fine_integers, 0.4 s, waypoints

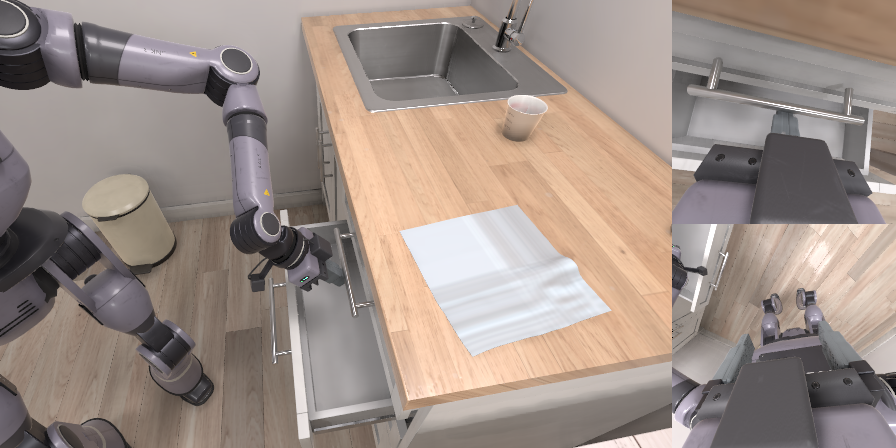R 279 11 1187, 0 0 -100, 0 -100 0, 94. L 486 412 777, 44 45 -78, 72 -69 1, 0. Camera 711 96 1357, -40 54 -74, 81 58 -1
27933,1093,118744,-31411,-9,-1,9400,48612,41185,77677,-25257,-10785,-9013,0

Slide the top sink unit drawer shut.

27906,1084,118744,-31414,-6,3,9400,50543,43114,77875,-25100,-10731,-9285,0
